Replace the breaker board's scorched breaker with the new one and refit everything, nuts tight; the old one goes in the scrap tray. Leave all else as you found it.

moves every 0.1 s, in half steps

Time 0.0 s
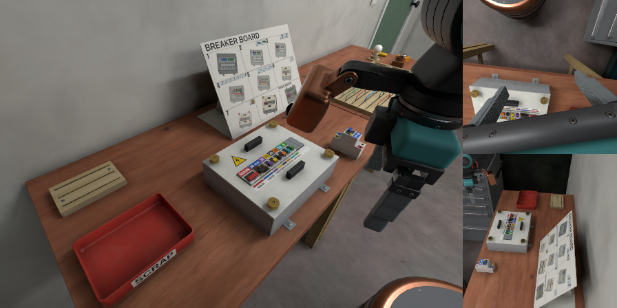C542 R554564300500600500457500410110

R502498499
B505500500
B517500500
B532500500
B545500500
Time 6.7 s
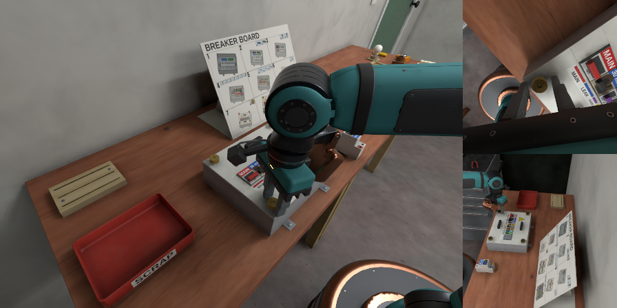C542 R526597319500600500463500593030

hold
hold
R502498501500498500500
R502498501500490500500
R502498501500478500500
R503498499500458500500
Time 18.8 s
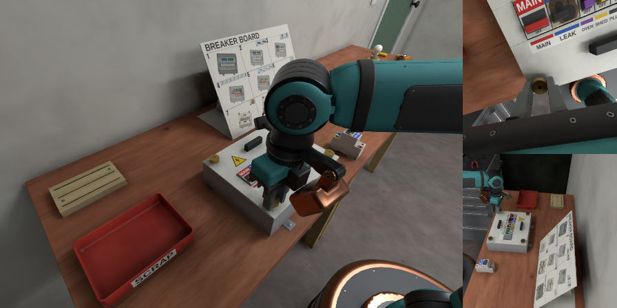C542 R526596318500600500574500567024

R502496501502408501500
R500498500500452500500
hold
hold
hold
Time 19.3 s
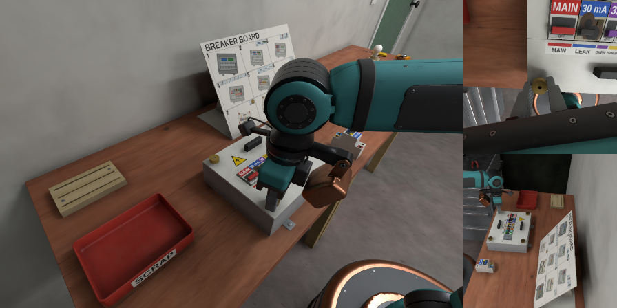C542 R526596318500600500550500587024

R502476499
R500458500501508502500
R491448496501540502500
R480456493500578500500
R466476489500608500500
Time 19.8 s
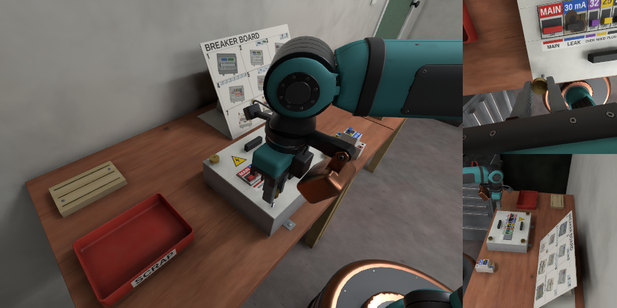C542 R523588318500600500572500569024

R458494486500622500500
R454510484500626500500
R455516483499626502500
R457524485499628502500
R461530486500628502500
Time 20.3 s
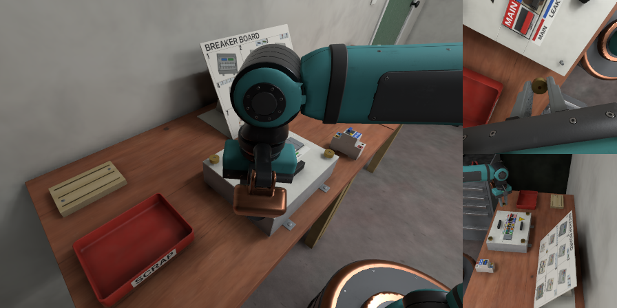C542 R513591315500600500598500482024

R465536489500628502500
R470542490501628502500
R478546491500628500500
R482548494498628501500
R486550495499628502500
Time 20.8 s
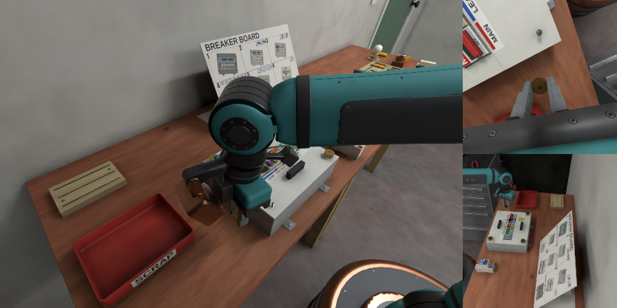C542 R507601313500600500542500409024

R490550497501628503500
R495552496502628501500
R498552498500622500500
R500550498500598500500
R500544500500566500500
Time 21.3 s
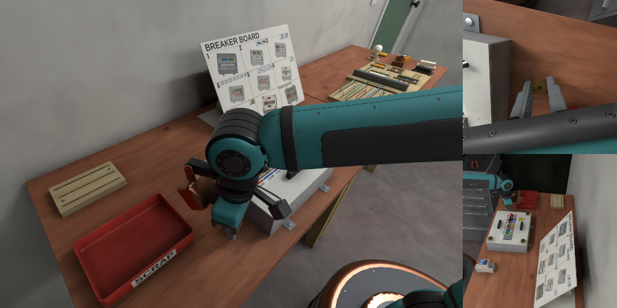C542 R506613312500600500457500410024

R500530500500536500500
R502516499500514500514
hold
hold
hold
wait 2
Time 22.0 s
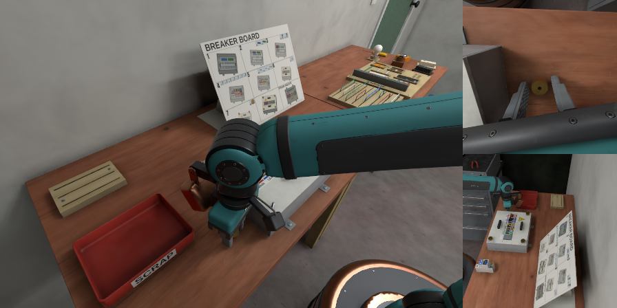C542 R506616312500600500449500414038

R501476502500510500500
R501452502500526500500
R500422507501558502500
R498408516500588500500
R492404535500608500500
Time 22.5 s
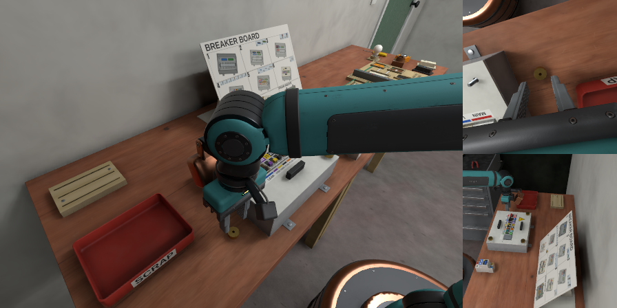C542 R505603314500600500421500439038

R485412554500616500500
R479430574500618500500
R474450589500618500500
R472472598500618500500
R472486603500618500500
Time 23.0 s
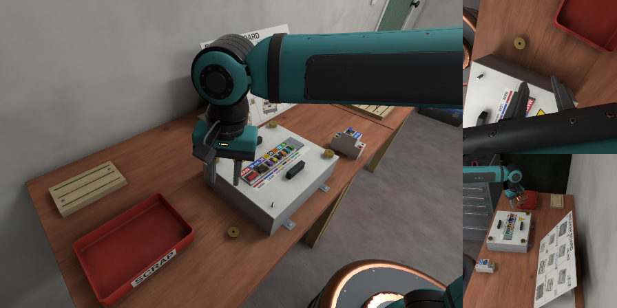C542 R500591331500600500403500523038

R472494605500618500500
R472498602502618499500
R476500586502618499500
R481502566502610499500
R490500539500578500500
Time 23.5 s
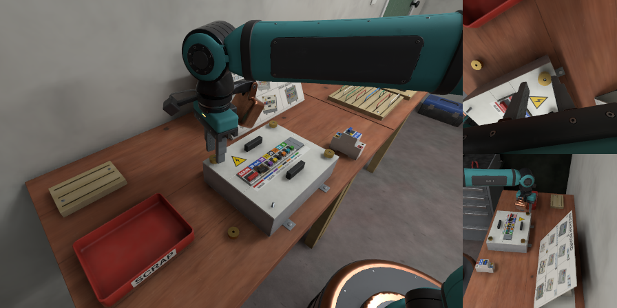C542 R495591349500600500448500585038

R497498517500540500500
hold
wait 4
R501498498
hold
hold
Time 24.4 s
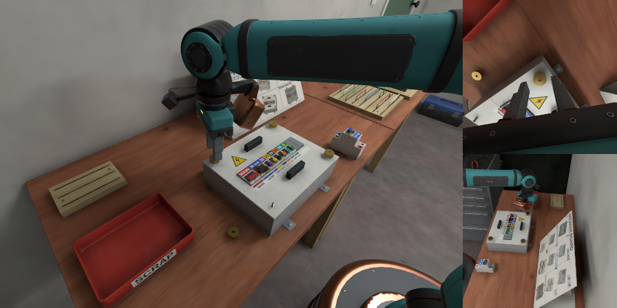C542 R494591351500600500463500593038

hold
R501508498
R501520498
R501528498
R503526499
R503520499
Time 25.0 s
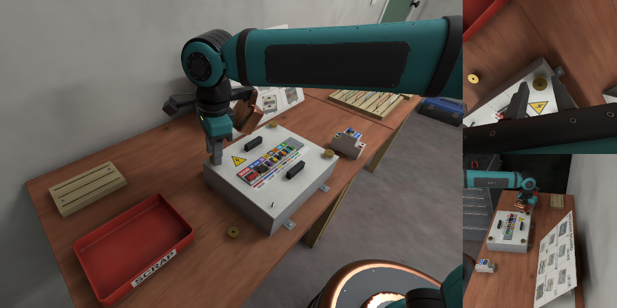C542 R494595351500600500463500593038

R503512499
hold
hold
hold
R503498499500500500462
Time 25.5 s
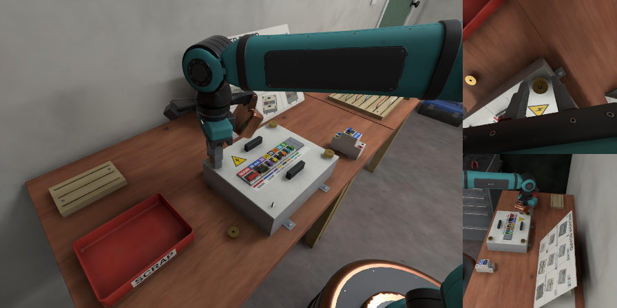C542 R494597351500600500463500593038

hold
hold
hold
hold
R503498499500490500500
R503498499500478500500
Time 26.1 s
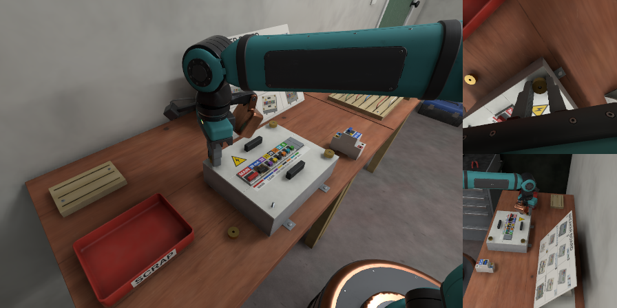C542 R494597351500600500461500592022

R503498499500458500500
R501498498500438500500
R501498498500408500500
R501498498500384500500
R501498498500368500500
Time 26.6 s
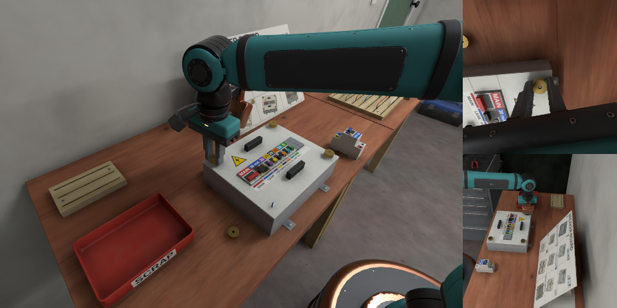C542 R494597351500600500421500562022

R502498499500362500500
R502498499500360500500
R501498498500360500500
R502498498500362500500
R502498498500362500500
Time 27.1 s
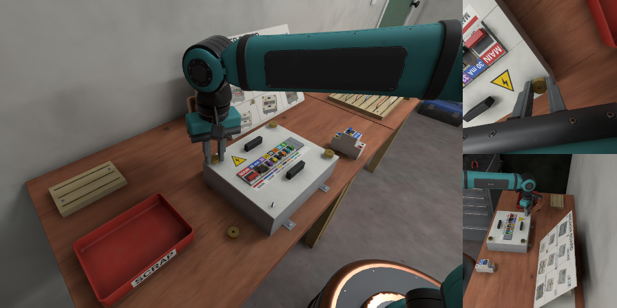C542 R494597351500600500411500454022

R501498498500362500500
R501498498500368500510
R501498499500406500500
hold
hold
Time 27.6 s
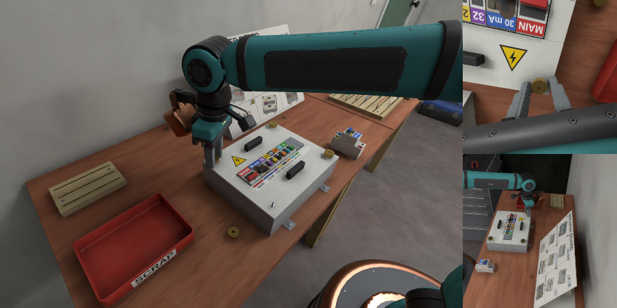C542 R494597351500600500464500407032

R504498499
R508498493
R513498489
R506498489
R497498493
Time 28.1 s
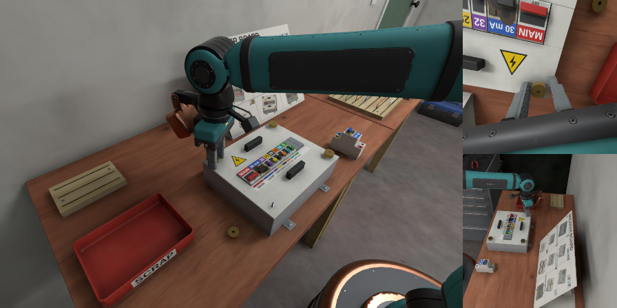C542 R495597350500600500464500407033

R483498500
R475498503
R472498505
R470498501
R472498489
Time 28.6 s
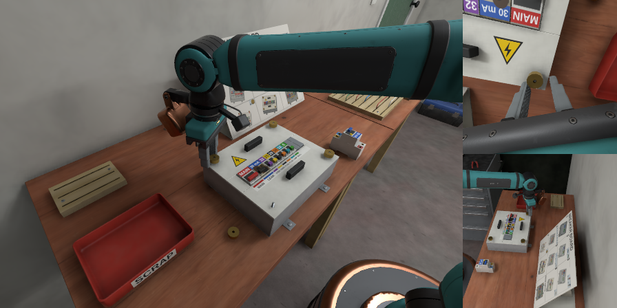C542 R491597351500600500464501407033

R476498477
R483498466
R491498461
R504498466
R517498472
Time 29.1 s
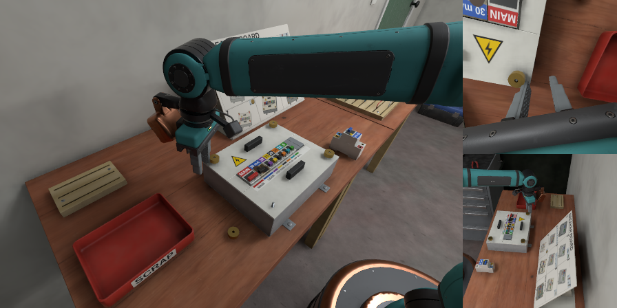C542 R487597345500600501465501407032

R526500479
R532500483
R534500489
R533500492
R533500498
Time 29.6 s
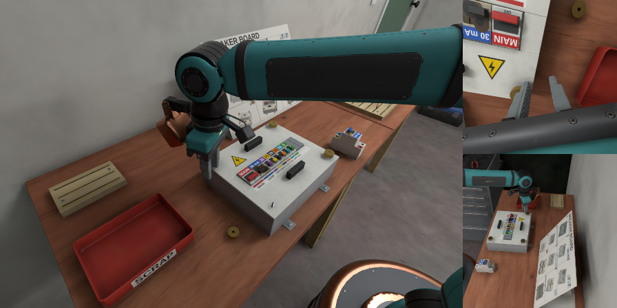C542 R493597341500600500464500407032

R533500507
R527500520
R520500529
R510500532
R502500533
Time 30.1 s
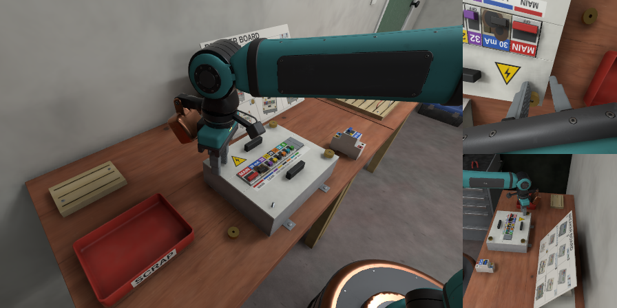C542 R497597345500600500464500407032

R487498528
R476498522
R469498514501498502500
R469498510
R468498506
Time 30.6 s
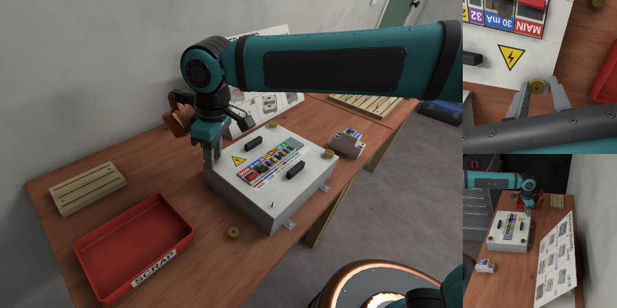C542 R493597350500600500464500407033

R468498502
R470498490
R476498477
R483498468
R490500463
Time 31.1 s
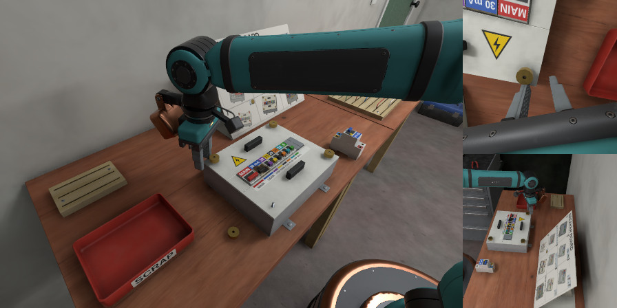C542 R487597348500600501465501406032

R504500464
R514500469
R525500476
R532500484
R534500489
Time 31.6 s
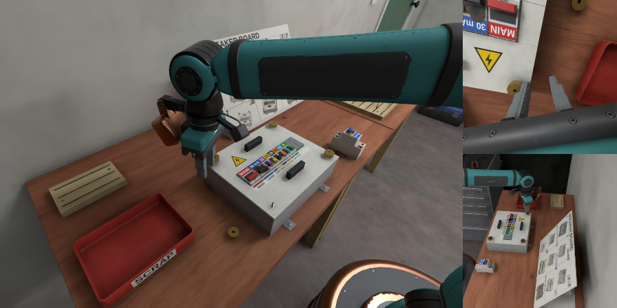C542 R490597342499600500465500406031

R533500490
R533500498
R532500505
R526500518
R521500528
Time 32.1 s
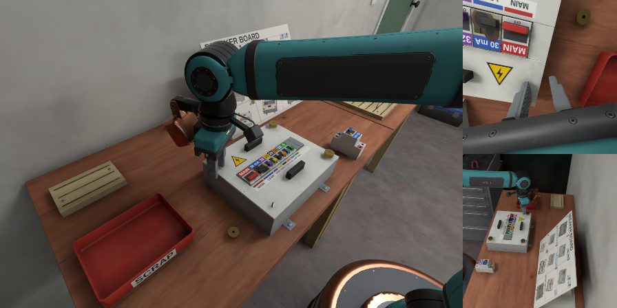C542 R496597342499600500464500407032

R513500534
R504500533
R489500528
R476498522
R470498516
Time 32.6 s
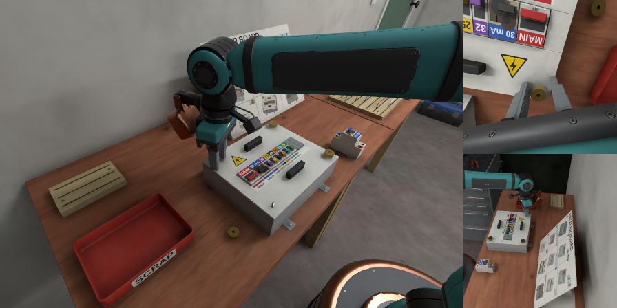C542 R495597349500600500464500407033

R469498510
R481498507
R492498507
R504498505
R514498503
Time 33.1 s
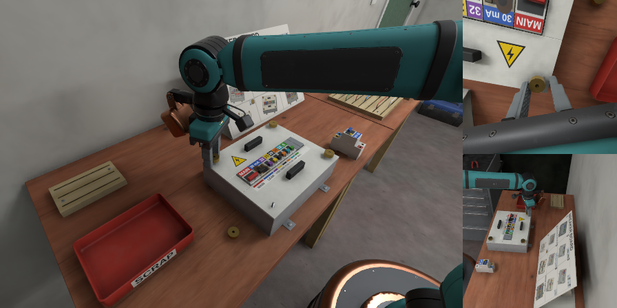C542 R492597351500600500464500407032

hold
hold
hold
hold
R502496499500542500500
R502496499500584500500
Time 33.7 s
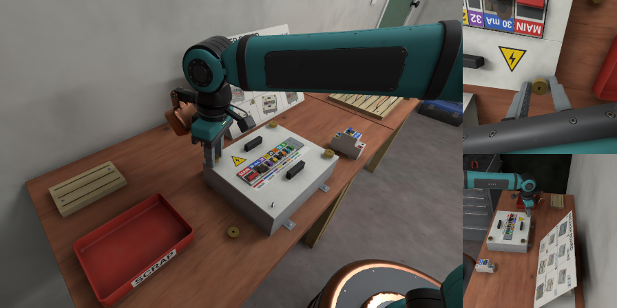C542 R494597351500600500459500409032

R502498499500614500500
R502498499500622500500
R501498499500622500500
R501498498500624500500
R503498499500624500500
